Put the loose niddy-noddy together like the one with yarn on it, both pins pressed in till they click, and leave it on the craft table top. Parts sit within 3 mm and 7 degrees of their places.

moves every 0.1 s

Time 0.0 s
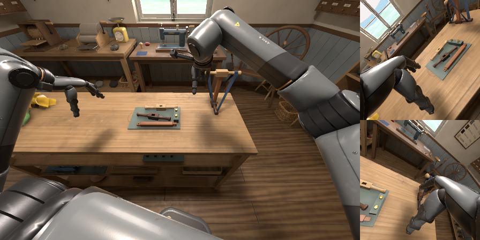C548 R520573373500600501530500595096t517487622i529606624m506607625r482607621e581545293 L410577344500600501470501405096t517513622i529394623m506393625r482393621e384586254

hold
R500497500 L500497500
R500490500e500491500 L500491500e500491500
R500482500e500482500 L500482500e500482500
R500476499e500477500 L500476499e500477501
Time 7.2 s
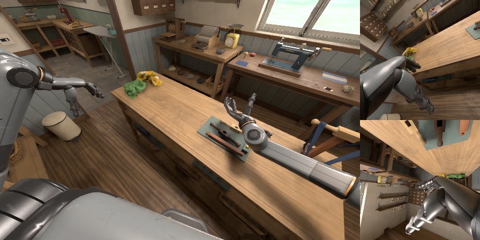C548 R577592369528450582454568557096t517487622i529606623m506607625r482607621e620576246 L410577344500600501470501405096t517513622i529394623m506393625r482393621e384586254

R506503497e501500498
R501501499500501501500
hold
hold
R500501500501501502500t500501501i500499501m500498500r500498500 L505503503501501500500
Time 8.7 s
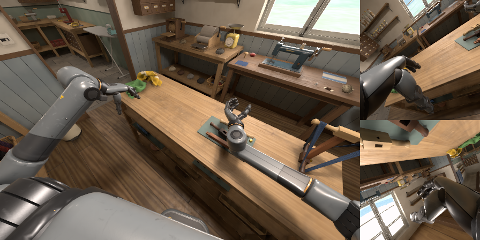C548 R580602369572470562448535578050t517512624i526578625m506579625r485579621e609594251 L441594365509599511449514415096t517513622i529394623m506393625r482393621e387588267

R500509502503510516500t500504500m500498500e484513508 L535521524505509498500
R500509501503509516500t500501500i500498500e485511507 L536521524505508498500
R500509502504509517500t500508499i500494499m500497499e484512506 L536520524505508497500
R500509502504510517500t500502500i500499500m500499500e482512506 L533519522504507497500
R501509501503510516500i500501500m500501500e483511506 L529517520504506497500
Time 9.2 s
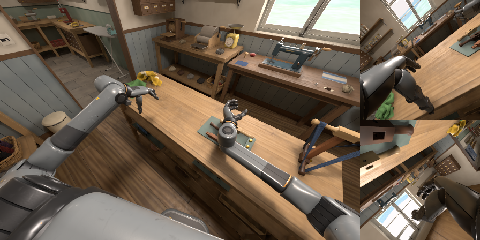C548 R581607369587490548454516587041t517518623i526574624m506576624r485578621e599601254 L458605377514598516438522424096t517513622i529394623m506393625r482393621e393592279

R501509501503510516500m500502500 L521512515503505498500
R501509501503510516500m500501500 L514508509502503499500
R500508501503509516500i500501500 L506503504
R501508501503509516500
R501508502503510516500
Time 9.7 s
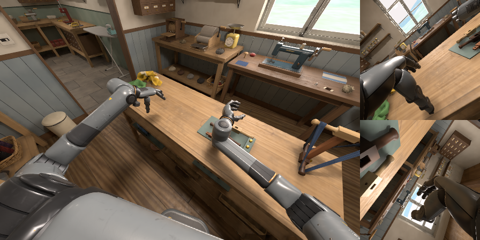C548 R582613370594516531469499595043t517517624i526577625m506577624r485578621e591606257 L466610383517597519434525429096t517513622i529394623m506393625r482393621e397594284

R501509502503510516500 L500500500
R502508502503509516500
R503509501503509517500
R503509501503510517500
R502509501503510516500
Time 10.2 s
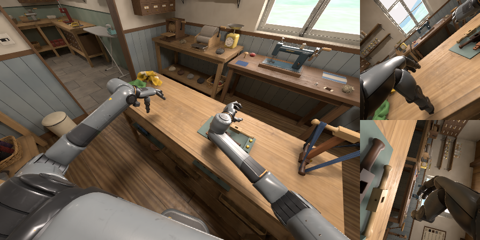C548 R583620370588546514492485599043t517517624i526577625m506577624r485578621e582609260 L466610383517597519434525429096t517513622i529394623m506393625r482393621e397594284

R502508502503509516500
R503509502503509516500
R503509501504510516500e492500504
R503509500504510516500
R504508501503509516500
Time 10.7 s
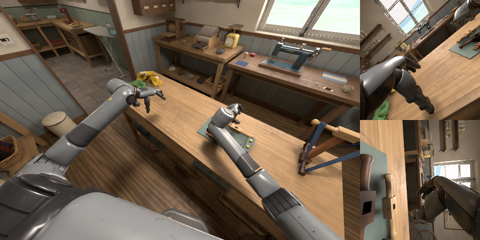C548 R584626370571570504515480597043t517517624i526577625m506577624r485578621e577609262 L466610383517597519434525429096t517513622i529394623m506393625r482393621e397594284

R503509501503509516500
R503509501503510516500e500497504
R504509501503510516500e504496504
R505509501503509516500e500499502
R504510500503509517500e501499501
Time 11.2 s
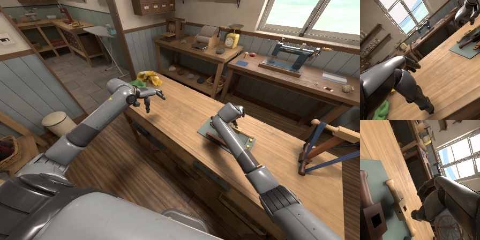C548 R585632371546589497538483591043t517517624i526577625m506577624r485578621e575609264 L466610383517597519434525429096t517513622i529394623m506393625r482393621e397594284

R505509500503510517500e505497501
R506508501503510516500e503498501
R506509501503509516500
R507510501503509516500
R507509501503509515500e503500499
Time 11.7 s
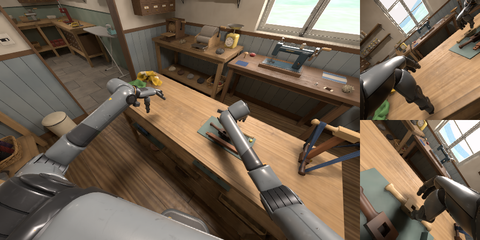C548 R587638371516599497558493581043t517517624i526577625m506577624r485578621e576608264 L466610383517597519434525429096t517513622i529394623m506393625r482393621e397594284

R507507501503508513500e509498499
R506504500502506509500e507498499
R503503500501504506500
R501502500
hold
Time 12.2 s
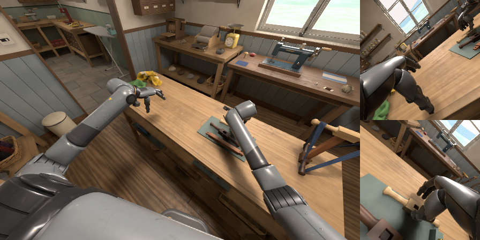C548 R589640372500600500566500575043t517517624i526577625m506577624r485578621e578608264 L466610383517597519434525429096t517513622i529394623m506393625r482393621e397594284

hold
hold
R501503499
R502507498
R503511498
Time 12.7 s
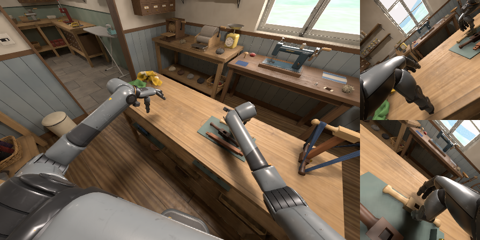C548 R589642371500600500566500575043t517517624i526577625m506577624r485578621e578608263 L466610383517597519434525429096t517513622i529394623m506393625r482393621e397594284

R503514499
R502514499
R501512499t500503500i500497500m500498500r500497500
R500509499t500505500i500495500m500495500r500495500
R500505500r500495500
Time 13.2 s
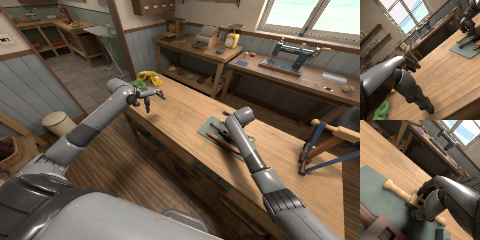C548 R590649371500600500566500575037t517520624i526574625m506574624r485574621e578609262 L466610383517597519434525429096t517513622i529394623m506393625r482393621e397594284

R500502500t500505500i500495500m500495500r500495500
Rt500504500i500495500m500495500r500495500
Rt500499500i500495500m500495500r500495500
Ri500495500m500495500r500495500
Rt500507498i500497499m500499499r500495500
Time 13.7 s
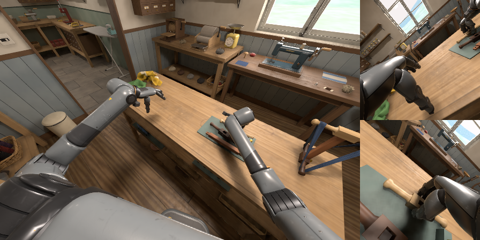C548 R590649371500600500566500575030t517520624i525567625m506567625r486567621e577609262 L466610383517597519434525429096t517513622i529394623m506393625r482393621e397594284

Rt501523494i499492497m500497498
Rt503535488i499486495m500495498r500495498
Rt503536486i499482494m500492497r501493498
R500499500t503534487i498480493m500491497
R500497500t503530489i498481494m500492497r500494498
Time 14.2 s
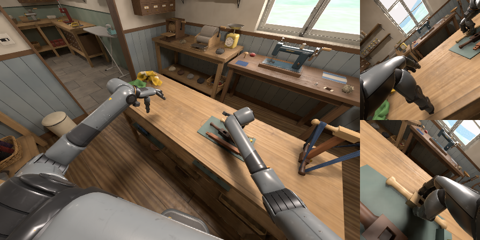C548 R590649371500600500566500575026t517526623i525568624m506568624r486566621e577609262 L466610383517597519434525429096t517513622i529394623m506393625r482393621e397594284

R500491500t502523493i499485496m500494498r500495498
R500485500
R499480499500499500500m500495499r500496499
R497478499500497500500t503526492i499484496m500494499
R492480498500493500500t503529490i499483495m500493498
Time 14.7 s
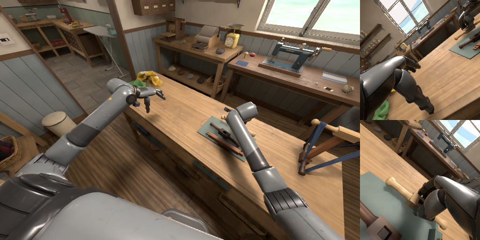C548 R589640371500600500563500577026t517526623i525569625m506568624r486566621e578608262 L466610383517597519434525429096t517513622i529394623m506393625r482393621e397594284

R488485496500489500500t504532488i498480494m500492497r500494498
R484492495500485500500t504534487i498479493m500491497
R481497494500483500500
R479499494500482500500
R479500493500482501500
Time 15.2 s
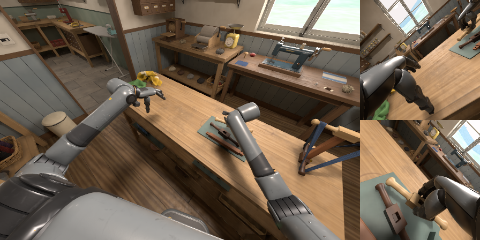C548 R579637368501600500537500593026t517526623i525568625m506567624r486566621e580610258 L466610383517597519434525429096t517513622i529394623m506393625r482393621e397594284

R479500493500481501500e508501491
R480499494500481500500
R480499494500481500500
R479499494500481501500
R479499493500482500500
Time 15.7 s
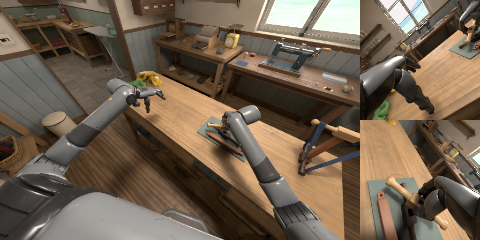C548 R568637364501600501502499600026t517526623i525568625m506567624r486566621e584611255 L466610383517597519434525429096t517513622i529394623m506393625r482393621e397594284

R480500493500482500500
R480500493500481501500
R479499494500481501500
R480499494500482500500
R480499494500481500500
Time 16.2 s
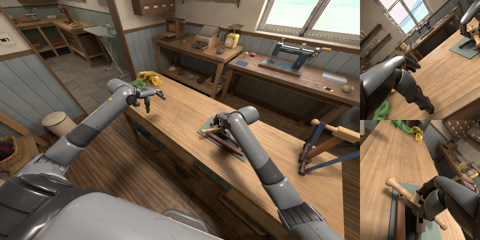C548 R558637361501600501471499596025t517526623i525568625m506567624r486566621e586610254 L466610383517597519434525429096t517513622i529394623m506393625r482393621e397594284

R479499494500481500500
R479499494500482500500
R480499493499482501500
R480499493499482501500
R480499494500481500500
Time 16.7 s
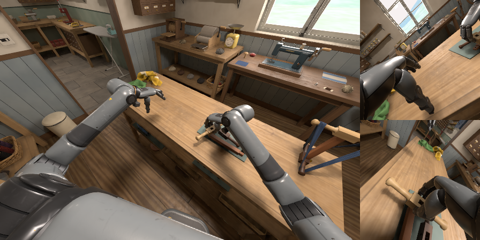C548 R546636358500600501439500579025t517526623i525568625m506567624r486566621e588608257 L466610383517597519434525429096t517513622i529394623m506393625r482393621e397594284

R480499494500481500500
R480499494500482500500
R479499494500482500500
R480501493500481500500
R481502494500481501500
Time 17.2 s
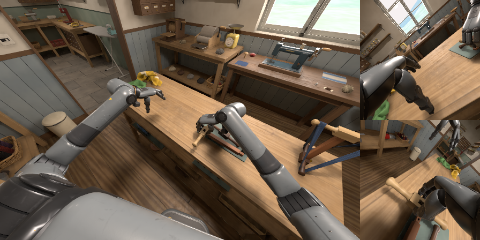C548 R534637354501600501413500550025t517526623i525568625m506567624r486566621e587605262 L466610383517597519434525429096t517513622i529394623m506393625r482393621e397594284

R482506495500482501500
R483509495500482500500
R485512495500481500500
R486513495500482500500
R487513496500483500500
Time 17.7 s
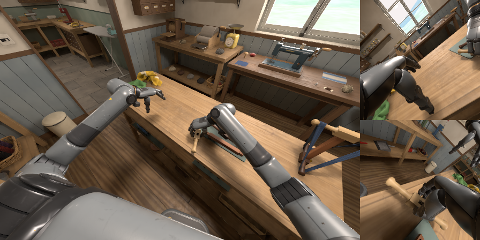C548 R526642352500600501402500520025t517526623i525568625m506567624r486566621e583602268 L466610383517597519434525429096t517513622i529394623m506393625r482393621e397594284

R488512496500485500500
R491508497500489500500
R495505498500493500500
R498502499
hold
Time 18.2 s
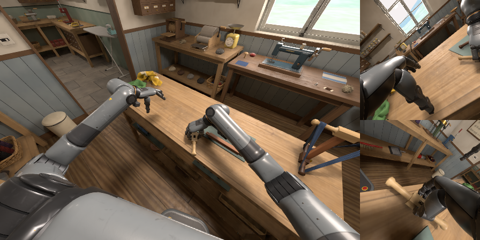C548 R522646351500600501400500502025t517526623i525568625m506567624r486566621e580601271 L466610383517597519434525429096t517513622i529394623m506393625r482393621e397594284

hold
R500502501499498500500
R499505501499496500500
R499508502499496500500
R500510502498495500500t504526491i499484495m500494498r500496499
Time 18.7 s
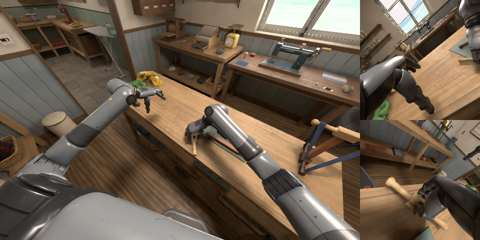C548 R522649351500600500400500497025t517526623i525568625m506567624r486566621e578600273 L466610383517597519434525429096t517513622i529394623m506393625r482393621e397594284

R500508501t501509498i500495499m500498499r500499500
R499505501500498500500t500499500i500501500m500501500r500501500
R500503500t499499500i500501500r500502500
Rt499499500i500502500m500502500r500502500 L501500499t500498501i500502501m500503500r500503500
Rt500499500i500502500m500503500r500503500 L507501498500501500500t500492502i499508501m500508500r501508500
